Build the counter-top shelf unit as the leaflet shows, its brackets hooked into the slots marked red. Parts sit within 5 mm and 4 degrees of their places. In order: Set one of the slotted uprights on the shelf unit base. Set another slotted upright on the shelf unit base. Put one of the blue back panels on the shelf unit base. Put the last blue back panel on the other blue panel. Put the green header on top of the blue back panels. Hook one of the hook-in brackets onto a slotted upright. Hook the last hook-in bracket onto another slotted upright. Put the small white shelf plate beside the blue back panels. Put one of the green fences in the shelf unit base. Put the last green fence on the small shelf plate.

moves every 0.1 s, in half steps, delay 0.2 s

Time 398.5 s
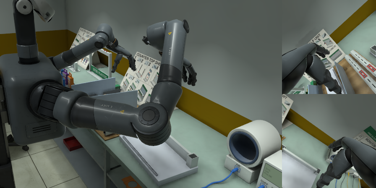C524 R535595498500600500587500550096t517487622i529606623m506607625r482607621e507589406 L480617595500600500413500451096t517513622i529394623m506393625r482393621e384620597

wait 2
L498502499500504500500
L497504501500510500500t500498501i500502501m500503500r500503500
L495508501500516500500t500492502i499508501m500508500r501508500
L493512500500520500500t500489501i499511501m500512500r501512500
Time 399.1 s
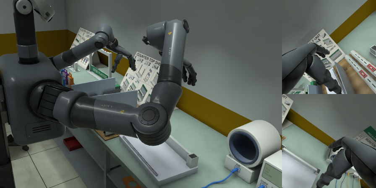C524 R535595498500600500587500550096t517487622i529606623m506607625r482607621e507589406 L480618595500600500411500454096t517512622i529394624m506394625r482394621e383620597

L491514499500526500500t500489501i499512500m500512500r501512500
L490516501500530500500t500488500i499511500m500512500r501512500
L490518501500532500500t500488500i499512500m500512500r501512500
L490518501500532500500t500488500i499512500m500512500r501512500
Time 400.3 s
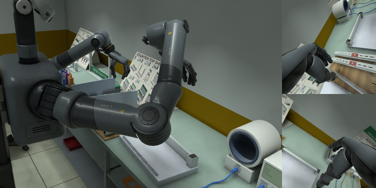C524 R535595498500600500587500550096t517487622i529606623m506607625r482607621e507589406 L475628596501600501402501521026t517475624i525434625m506433625r486433621e375626594

L490518501500532500500t500495499i500503499m500501499
L490518501500532500500t501485496i499507498m500503499
L492518502500532500500t500498500i500501500m500501500
L493518500499532502500t501493498i500503499m500503499
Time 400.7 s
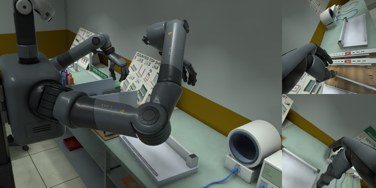C524 R535595498500600500587500550096t517487622i529606623m506607625r482607621e507589406 L473632596501600501409501542019t517471623i525437624m506435624r486435621e375627593

L491518499499534502500t499508502i501494502m500498501
L492518502500534500500
L492520502500532500500m500498501
L490520501500534500500
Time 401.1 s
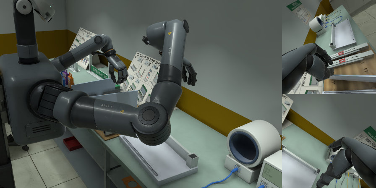C524 R535595498500600500587500550096t517487622i529606623m506607625r482607621e507589406 L471636597501600501425501566017t517469623i525436624m506435624r486435621e377627594

L489520503500534500500
L489522503500532500500
L492520502502528501500
L493516500502524501500e506488506
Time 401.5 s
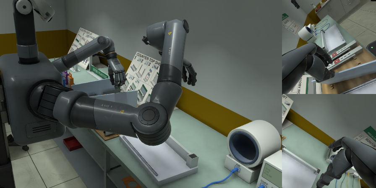C524 R535595498500600500587500550096t517487622i529606623m506607625r482607621e507589406 L469641597502600500442501581020t516471623i525435625m506435624r486435621e380627594

L495512501500518500500e499482509
L496508502500512500500e498484508
Le500492504
hold
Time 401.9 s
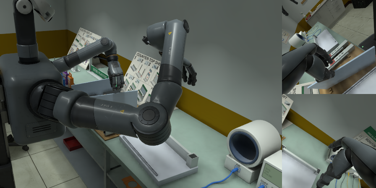C524 R535595498500600500587500550096t517487622i529606623m506607625r482607621e507589406 L467644598501600501456500590020t516471623i525435625m506435624r486435621e380624595

hold
L500506500
L500514500499500502500
L500524500
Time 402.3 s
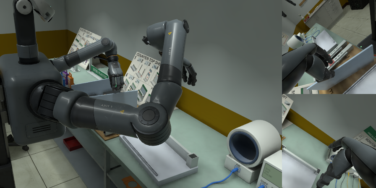C524 R535595498500600500587500550096t517487622i529606623m506607625r482607621e507589406 L467645598501600501457500590020t516471623i525435625m506435624r486435621e380624595

L502530501497502501500
L502536501
L500538500t500498500i500504500m500503500r500503500
L498532499t500496500i499506500m500505500r500505500
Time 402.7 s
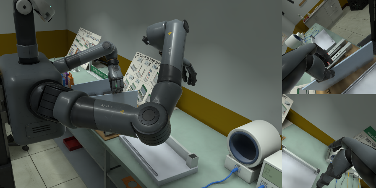C524 R535595498500600500587500550096t517487622i529606623m506607625r482607621e507589406 L468651598501600499458501591020t516471623i525435625m506435624r486435621e380626594

L498524499m500505500r500505500
L500514500t500496500i499506499m500505500r500506500
Lt500497501i499506500m500505500r500506500
Lt500497500i499505500m500505500r501506500
